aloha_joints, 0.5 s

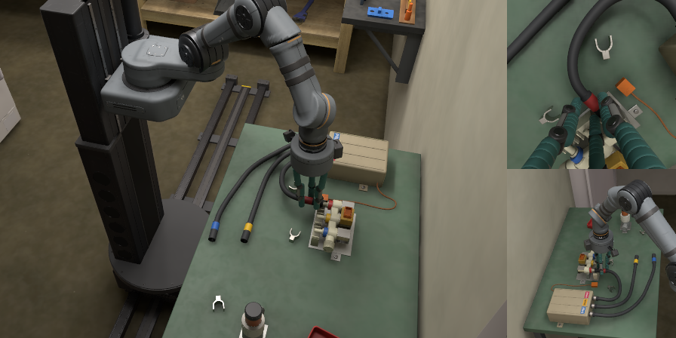R joints -5 40 40 100 -7 43 -49, 557 -204 56, 7 1 -100, -1 100 0, 28. Torso joints 791. Camera 599 -1027 1035, -16 66 -73, 97 24 2
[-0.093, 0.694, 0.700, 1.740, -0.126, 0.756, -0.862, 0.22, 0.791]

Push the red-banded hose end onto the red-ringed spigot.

[-0.089, 0.658, 0.747, 1.659, -0.078, 0.735, -0.856, 0.14, 0.791]
